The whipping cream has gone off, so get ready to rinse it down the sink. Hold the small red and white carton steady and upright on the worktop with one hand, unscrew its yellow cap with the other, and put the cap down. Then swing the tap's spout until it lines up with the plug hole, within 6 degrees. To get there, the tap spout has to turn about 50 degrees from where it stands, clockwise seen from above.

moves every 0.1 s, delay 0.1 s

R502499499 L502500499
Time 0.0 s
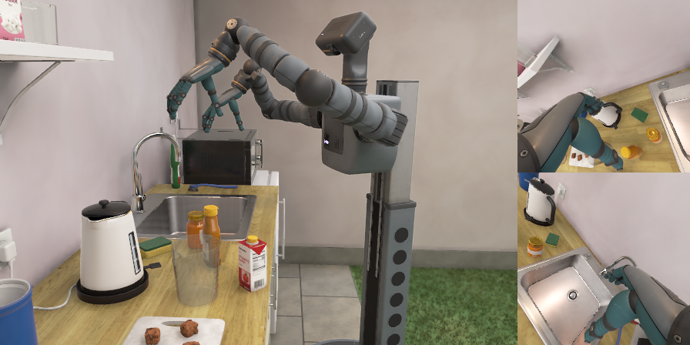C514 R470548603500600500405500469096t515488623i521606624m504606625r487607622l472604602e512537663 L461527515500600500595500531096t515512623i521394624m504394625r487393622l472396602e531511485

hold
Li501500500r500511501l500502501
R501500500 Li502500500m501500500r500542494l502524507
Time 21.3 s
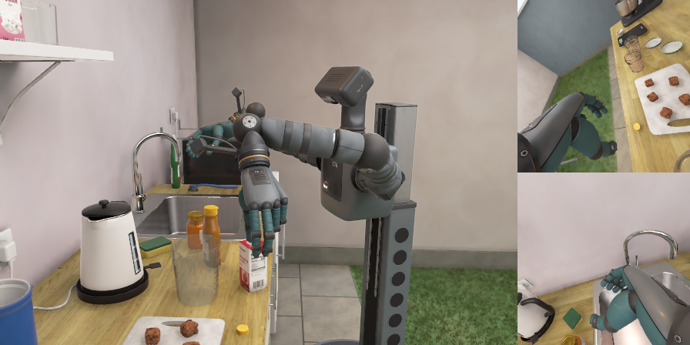C514 R454560568462560430412501548054t515513625i521581626m504583625r488584622l473586609e501560650 L499578433500600500472500596061t515491625i523415625m506415625r490460566l478461559e558543465

R486496551502507499500t500495500
R487496551501507500500
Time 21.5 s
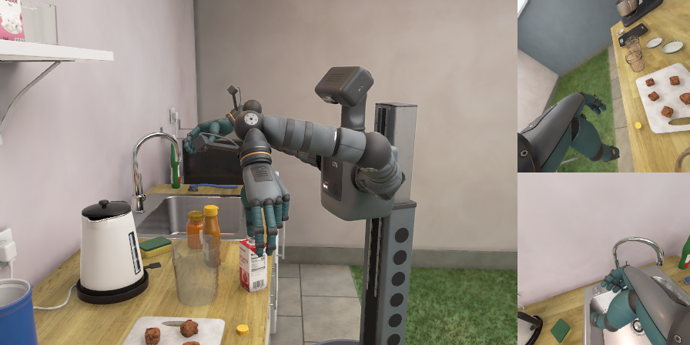C514 R450559579459561433415501553055t515512624i521582626m504583626r488584622l473586609e505561656 L500577434500600500472500596077t515499625i523407625m506407625r490460566l478461559e559542465

R488496551501507500500
R488496551502507500500
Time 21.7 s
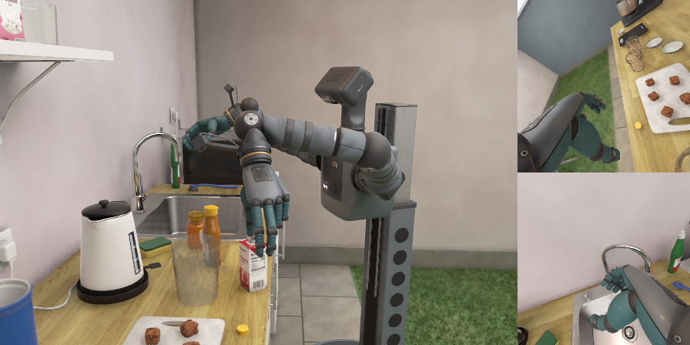C514 R447558591456562435418501557058t515510625i521583626m504583625r488584622l473586609e510563661 L500577434500600500472500596079t515500625i523406625m506406625r490460566l478461559e559542465

R488496551502506499500
R488496551501505499500
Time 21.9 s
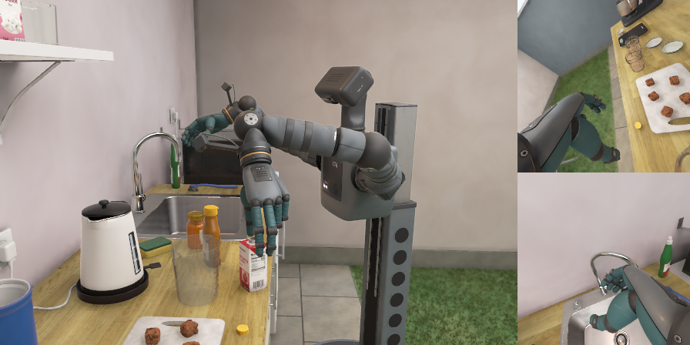C514 R443557602452563439421500561058t515510625i521583626m504583625r488584622l473586609e515565665 L500577434500600500472500596079t515500625i523406625m506406625r490460566l478461559e559542466

R489496552501505500500
R488497550501504500500
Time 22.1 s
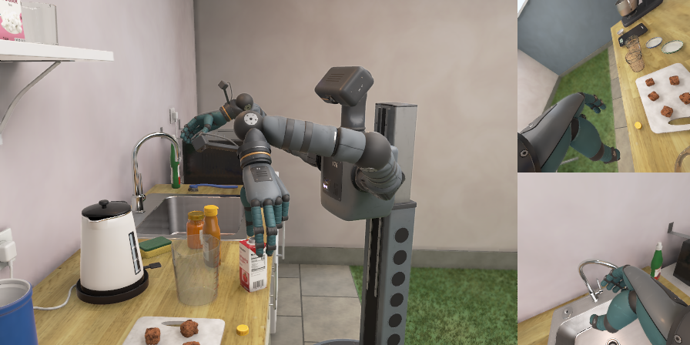C514 R440556613451564441423500564058t515510625i521583626m504583625r488584622l473586609e519566668 L500577434500600500472500596079t515500625i523406625m506406625r490460566l478461559e559542466

R486498547500503500500
R484501538500502500500
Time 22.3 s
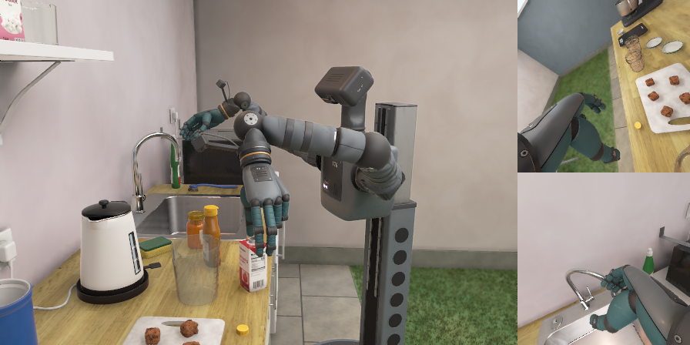C514 R437556625449564443425500566058t515510625i521583626m504583625r488584622l473586609e522567670 L500577434500600500472500596079t515500625i523406625m506406625r490460566l478461559e559542466

R484504528
R489506512
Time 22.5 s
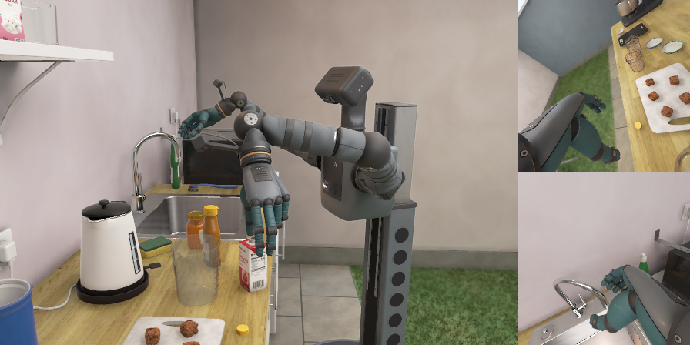C514 R434556634449564443426500567058t515510625i521583626m504584625r488584622l473586609e524567670 L500577434500600500472500596079t515500625i523406625m506406625r490460566l478461559e559542466

R494506500
R498503496
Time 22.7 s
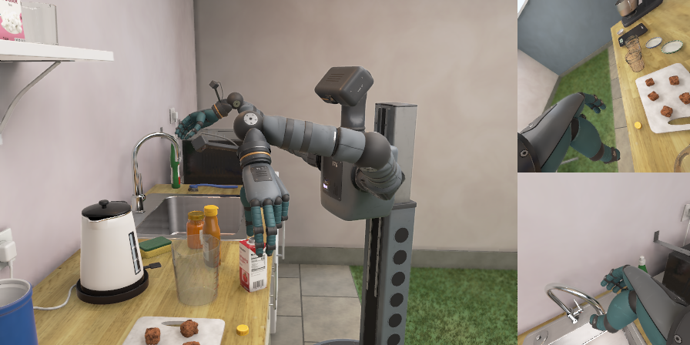C514 R431558637449565443426500567058t515510625i521583626m504584625r488584622l473586609e523568670 L499577434500600500472500596079t515500625i523406625m506406625r490460566l478461559e559542466

hold
hold
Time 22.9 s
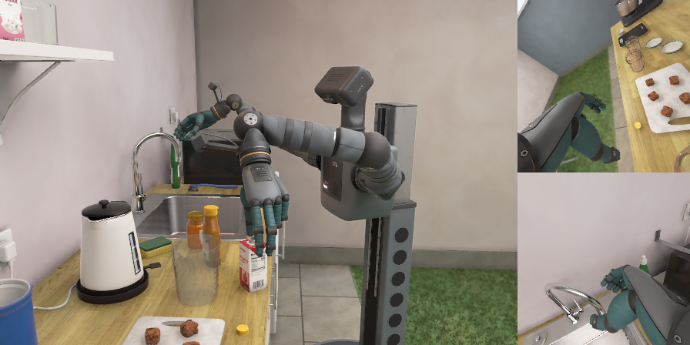C514 R430558636448564444426500568058t515510625i521583626m504584625r488584622l473586609e523568670 L500577434500600500472500596079t515500625i523406625m506406625r490460566l478461559e559542466

hold
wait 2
R502500498 L502500499
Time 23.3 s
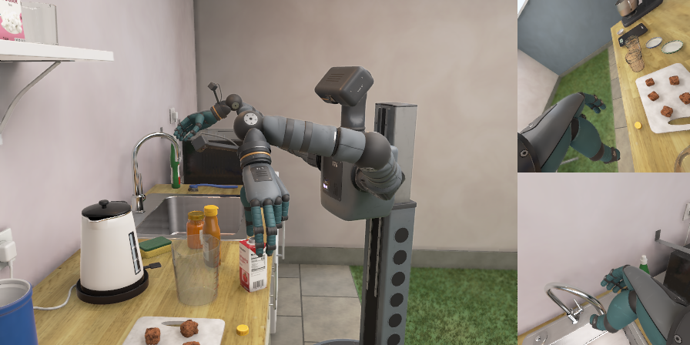C514 R430559636448565444426500568058t515510625i521583626m504584625r488584622l473586609e523568670 L500577434500600500472500596079t515500625i523406625m506406625r490460566l478461559e559542466

hold
hold
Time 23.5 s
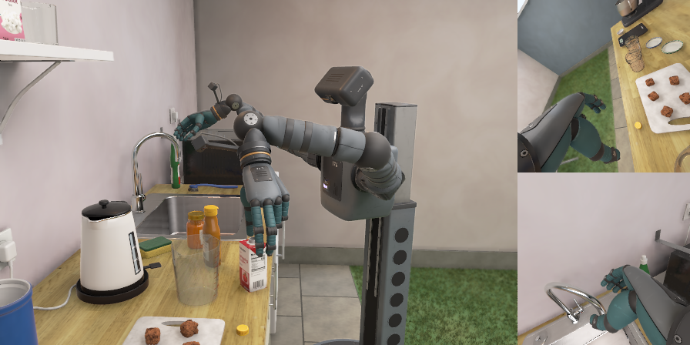C514 R430559636448565444426500568058t515510625i521583626m504584625r488584622l473586609e523568670 L500577434500600500472500596079t515500625i523406625m506406625r490460566l478461559e559543465

hold
R499502498t500501500r500497500l500497500
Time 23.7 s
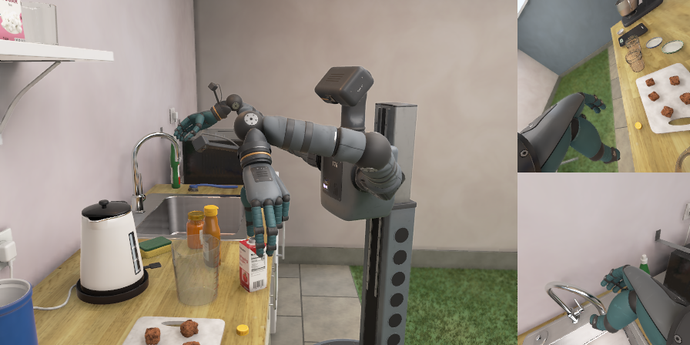C514 R430559636448565444426500568058t515510625i521583626m504584625r488584622l473586609e523568670 L500577433500600500472500596079t515500625i523406625m506406625r490460566l478461559e559543465

R496506496t500509500i500496500m500498500
R492513492t500502500i500498500r500498500l500499500
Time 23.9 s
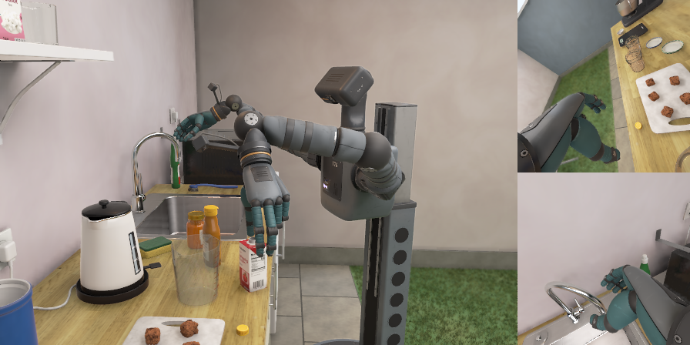C514 R429559635448564444426500568057t515511625i521583626m504583625r488583622l473584609e523568670 L500577433500600500472500596079t515500625i523406625m506406625r490460566l478461559e559543465

R489517489t500506500i500496500m500497500r500499500l500499500
R487519488t500498500i500499500
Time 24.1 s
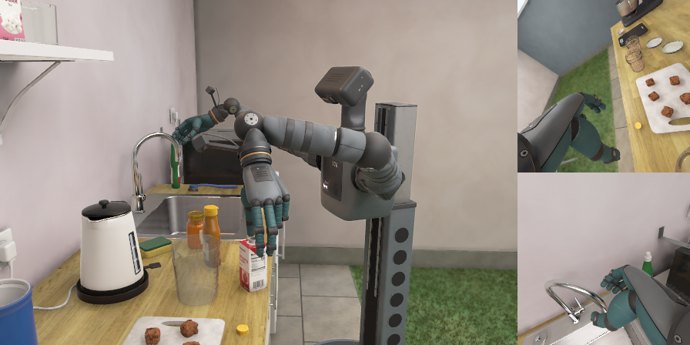C514 R427563633448565444426500568051t515515625i521581626m504582625r488582622l473583609e522568670 L500577433500600500472500596079t515500625i523406625m506406625r490460566l478461559e559543465

R487519489t500502500i500498500m500498500r500497500l500498500
R491514491t500506500i500493500m500493500r500492500l500493500
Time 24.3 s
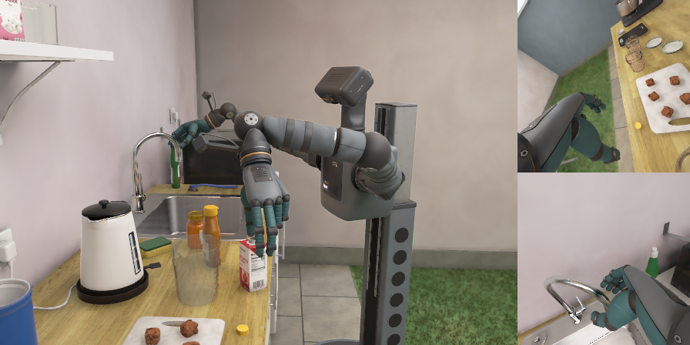C514 R424567631448565444426500568049t515515625i521579626m504581625r488581622l473582609e521568669 L500577433500600500472500596079t515500625i523406625m506406625r490460566l478461559e559543465

R495508494t500511500i500488500m500488500r500488500l500489500
R499504497500501501500t500511500i500487500m500488500r500488500l500489500
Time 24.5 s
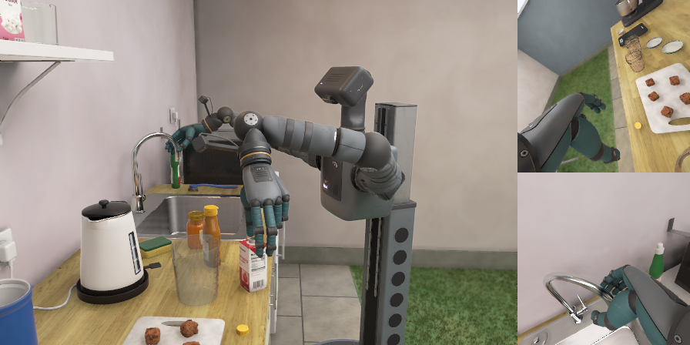C514 R422570629448565444426500568042t515519625i521575626m504576625r488576622l473578609e519569668 L500577433500600500472500596079t515500625i523406625m506406625r490460566l478461559e559543465

R502501498t500511500i500488500m500488500r500488500l500489500
R503499498500502500500t500504500i500493500m500495500r500494500l500495500
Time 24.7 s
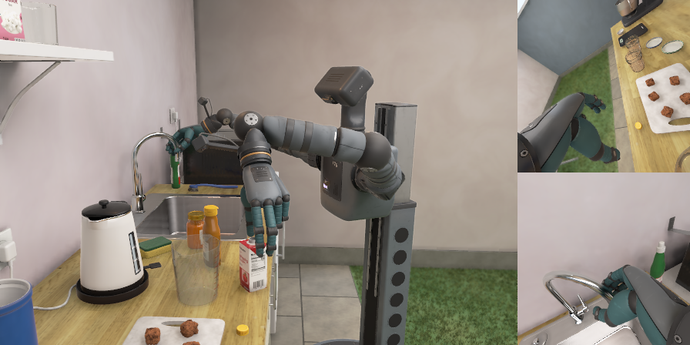C514 R421571628447564444427500568026t515526625i521567626m504568625r488568622l473570609e519569668 L500577433500600500472500596079t515500625i523406625m506406625r490460566l478461559e559543465

R503499498t500504500m500495500r500496500l500495500
R504499497500503500500t500507498i500496498m500498499r500498499
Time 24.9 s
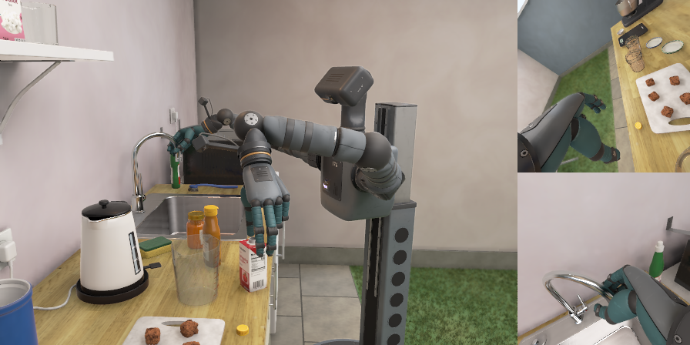C514 R422571628447564445428500569018t515530625i521562626m504564625r488564622l472566609e519569668 L500577433500600500472500596079t515500625i523406625m506406625r490460566l478461559e559543465

R506499495500505500500t501514496i500493498m500496499r500497499e499497498
R510499490500508500500t500501500i500501500m500499500e496496497
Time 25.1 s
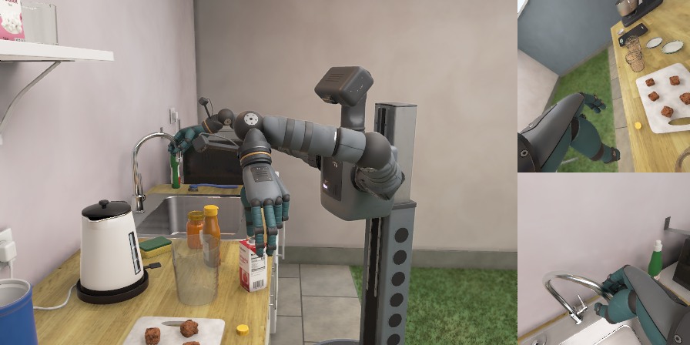C514 R422571627445564446430500571012t515534624i521559625m504562625r488564622l472564609e519569668 L500577433500600500472500596079t515500625i523406625m506406625r490460566l478461559e559543465

R513499486500511500500t499496501i500503501
R515500482500515499500
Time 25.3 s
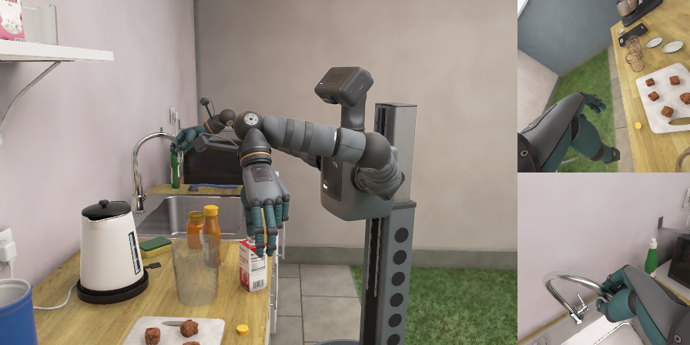C514 R424571625442564450435500576008t516537623i521559625m504561625r488563622l472564609e519568668 L500577433500600500472500596079t515500625i523406625m506406625r490460566l478461559e559543465

R516499480500517499500
R515499478500517500500r500498500
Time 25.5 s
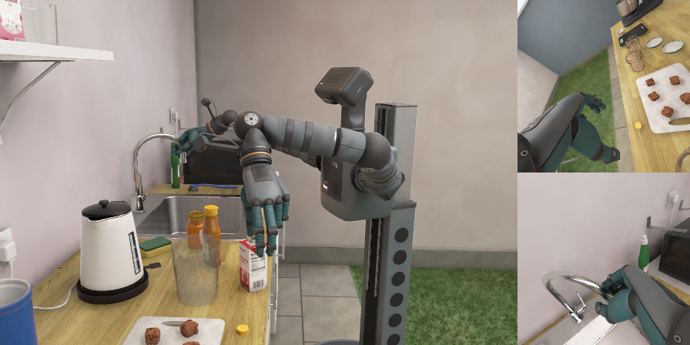C514 R427571621437565458445500583013t515533624i521561625m504561625r488563622l472564609e516568666 L500577433500600500472500596079t515500625i523406625m506406625r490460566l478461559e559543465

R513500477500518500500r499497500 L501500500
R512500476500518500500
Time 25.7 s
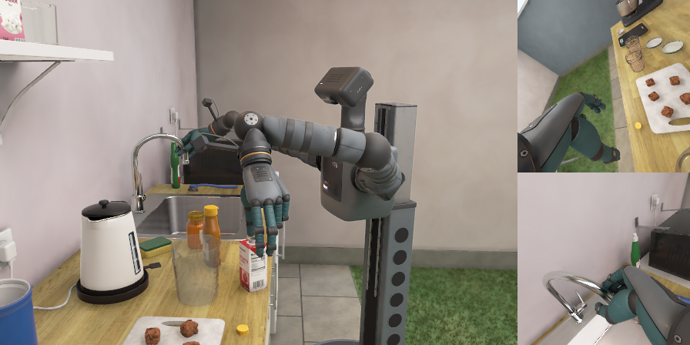C514 R430571617431564466456500590013t515533624i521561625m504561625r488563622l472564609e511567662 L500577433500600500472500596079t515500625i523406625m506406625r490460566l478461559e559543465

R511500476500518500500e471489468
R509500476500517500500r500498499e475483467
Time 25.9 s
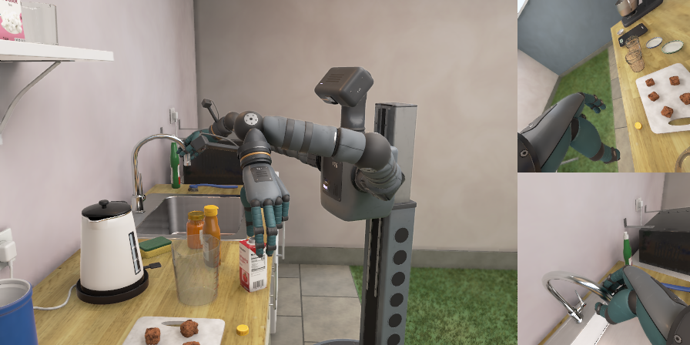C514 R432571612427564476469500595013t515533624i521561625m504561625r487562622l472564609e505565656 L500577433500600500472500596079t515500625i523406625m506406625r490460566l478461559e559543466

R507500476500516499500r501499499e482469466
R505500476500516499500e489457463
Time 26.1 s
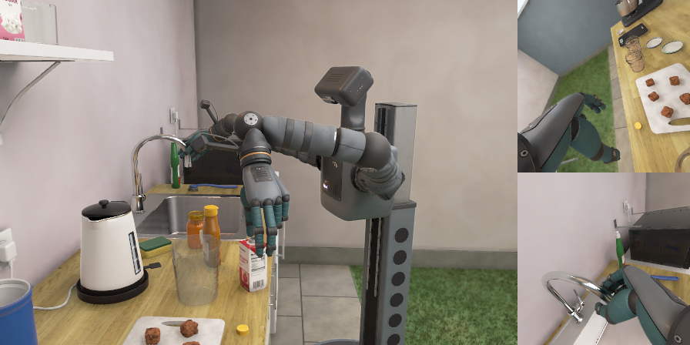C514 R434571607425564485481500598013t515533624i521561625m504561625r487561622l472564609e500561649 L500577433500600500472500596079t515500625i523406625m506406625r490460566l478461559e559542465

R504498477500517500500e493455459
R503498481500515500500e496465460
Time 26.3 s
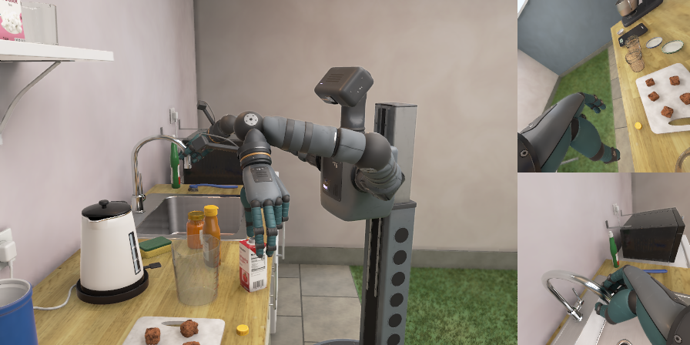C514 R435571602424565495493500600013t515533624i521561625m504561625r487562622l472564609e497552641 L500577433500600500472500596079t515500625i523406625m506406625r490460566l478461559e559543465

R501499484500512500500e497477465
R500500489499508500500e498487474
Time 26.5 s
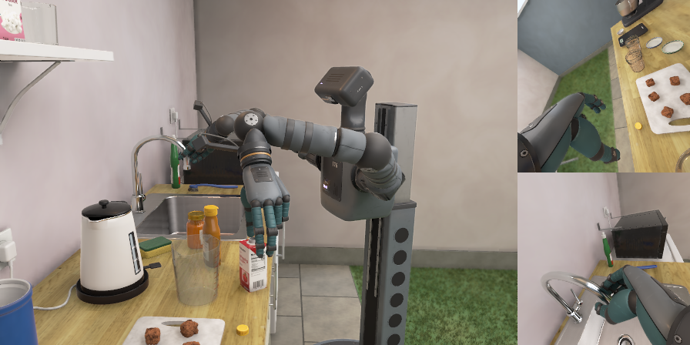C514 R435571598424564504504499600013t515533624i521561625m504561625r488562622l472564609e496544633 L500578433500600500472500596079t515500625i523406625m506406625r490460566l478461559e559543465

R501500493499505500500e499492483
hold
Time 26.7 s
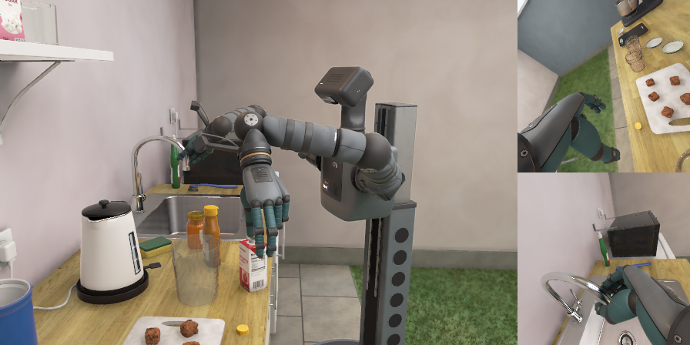C514 R435571596424564508510500600013t515533624i521561625m504561625r488562621l472564609e496540627 L500578433500600500472500596079t515500625i523406625m506406625r490460566l478461559e559543465

R501500500
R501500501500500500500
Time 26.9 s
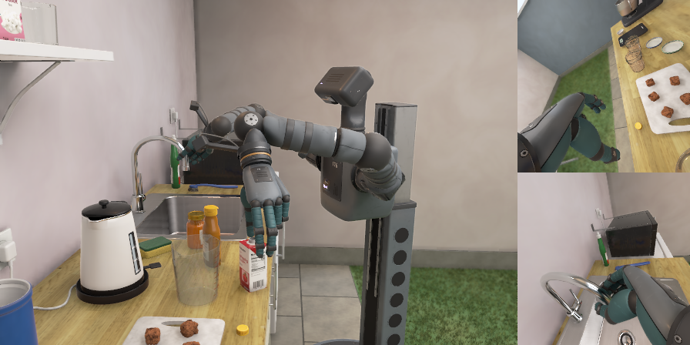C514 R435571595424564508511500599013t515533624i521561625m504561625r488561621l472564609e496539625 L500577433500600500472500596079t515500625i523406625m506406625r490460566l478461559e559543465

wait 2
Rr500500499
R500501501r500500499
R500501502r500499500
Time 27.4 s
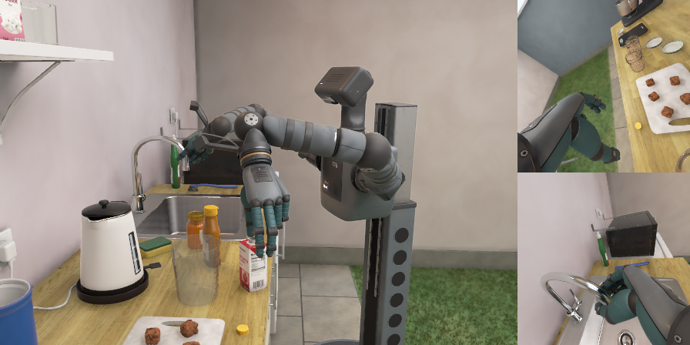C514 R435571595424564509511500599013t515533624i521561625m504561625r488562621l472564609e496539625 L500577433500600500472500596079t515500625i523406625m506406625r490460566l478461559e559543465

Rr500500501
hold
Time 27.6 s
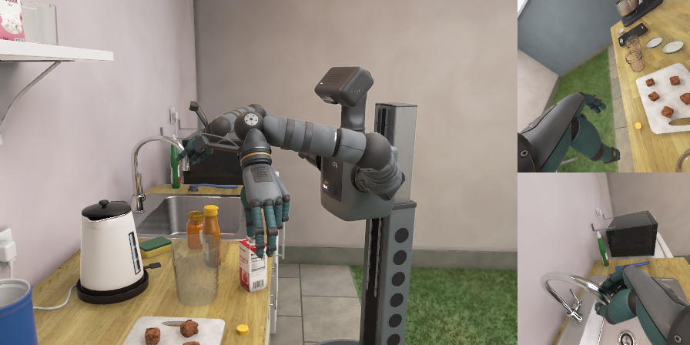C514 R435571596424564508511500599013t515533624i521561625m504561625r488561621l472564609e496540625 L500577433500600500472500596079t515500625i523406625m506406625r490460566l478461559e559543465

hold
R502499501t500495500i500505500m500505500r500505500l500505500
Rt500489500i500511500m500511500r500510500l500509500e502495497
R502498501t500485500i500515500m500515500r500513500l500515500
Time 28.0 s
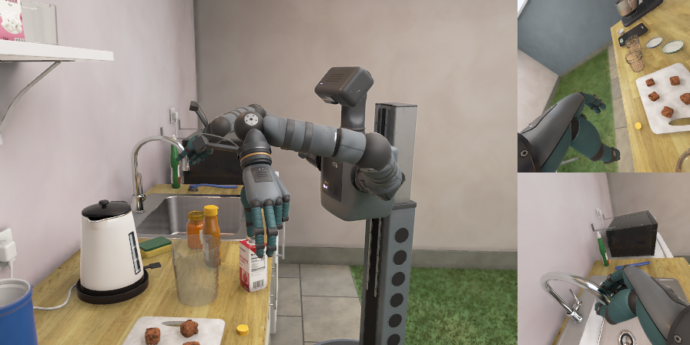C514 R435571596424564508511500599015t515532624i521562625m504562625r488563622l472565609e496540625 L500577433500600500472500596079t515500625i523406625m506406625r490460566l478461559e559543465

R503497501t500498500i500501500m500501500r500501500l500501500e502495497
R505497500t500498500i500501500m500501500r500502500l500502500e503494497
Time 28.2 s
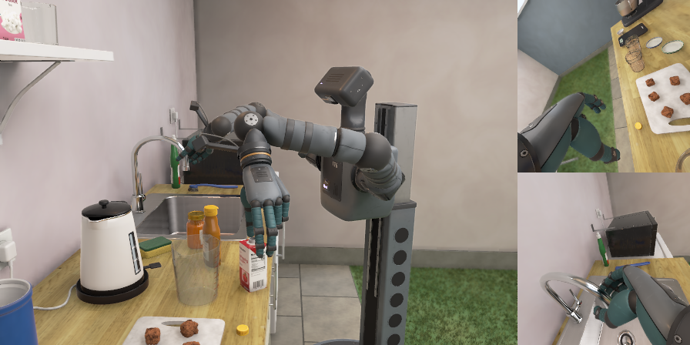C514 R435570596424564509511500599033t515523624i521571625m504572625r488571622l472573610e497538625 L500577433500600500472500596079t515500625i523406625m506406625r490460566l478461559e559543465

R507495500t500495500i500505500m500505500r500506500l500505499e505491497
R513490500t500487500i500514500m500513500r500513500l501511500e508488498
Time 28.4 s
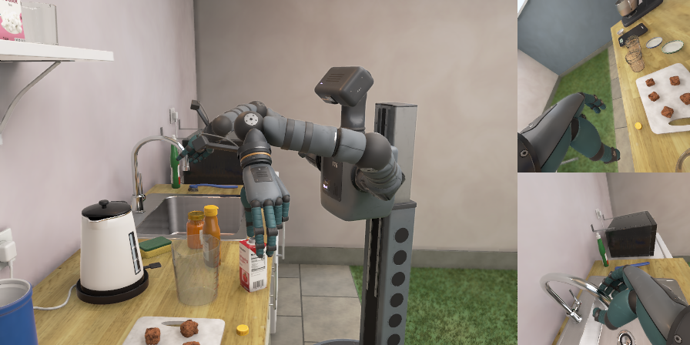C514 R436570595424564508511500599033t515523624i521570625m504571625r488570622l472573610e498537625 L500577433500600500472500596079t515500625i523406625m506406625r490460566l478461559e559543465

R518485500t500483500i500517500m500517500r500514500l500516499e511484498
R523481499t500483500i500516500m500516500r500516500l500516497e515479497
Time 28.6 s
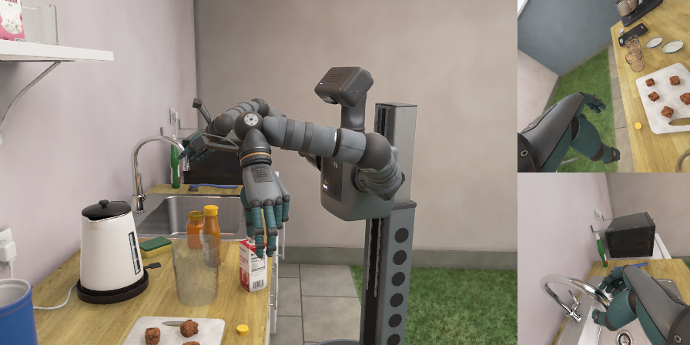C514 R438568595424564508511500599046t515516624i521578626m504578625r487578622l472580609e500534625 L500578433500600500472500596079t515500625i523406625m506406625r490460566l478461559e559543465

R525479498m500511500r500512500l500510497e519476496 L501499501
R526479498i500505500e522475495
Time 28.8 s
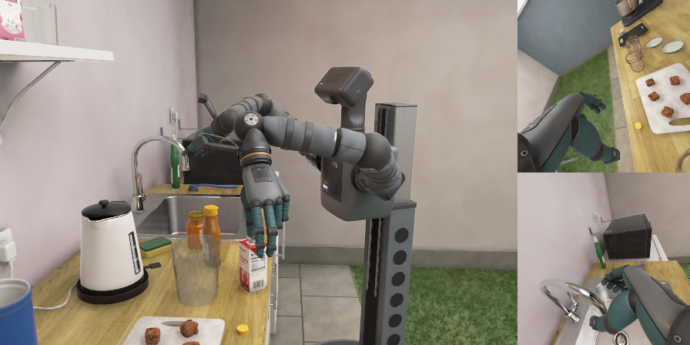C514 R443564595424564508511500599069t514505624i521589626m504589625r487588622l472592608e503529625 L500577433500600500472500596079t515500625i523406625m506406625r490460566l478461559e559543465

R524480498e523477494
R521483499e520482494
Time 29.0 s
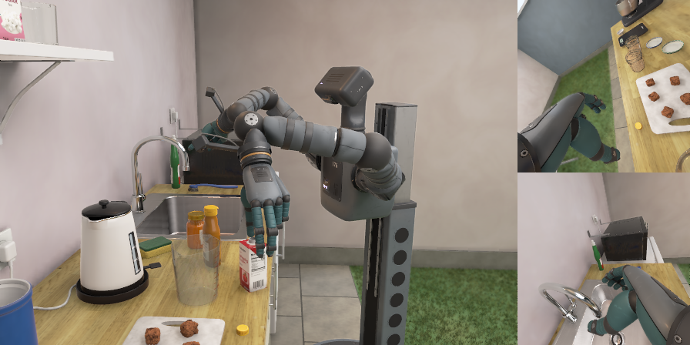C514 R448559594424564508511500599079t515500624i521594626m504594625r487594622l473593608e508524624 L500577433500600500472500596079t515500625i523406625m506406625r490460566l478461559e559543465

R517487499e514489497
R511491500
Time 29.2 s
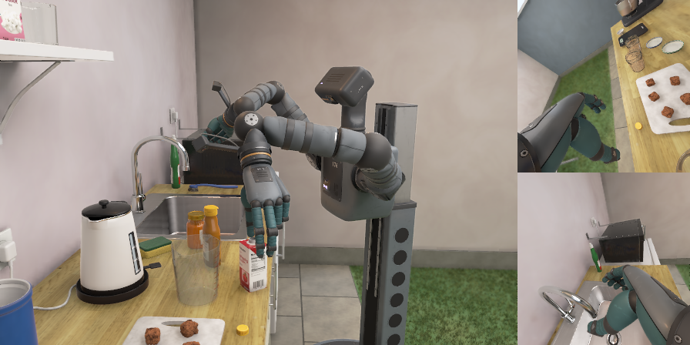C514 R453555594424564508511500599080t514499624i521594626m504594625r487595622l473593608e513519623 L500577433500600500472500596079t515500625i523406625m506406625r490460566l478461559e559543465

R507494500
hold
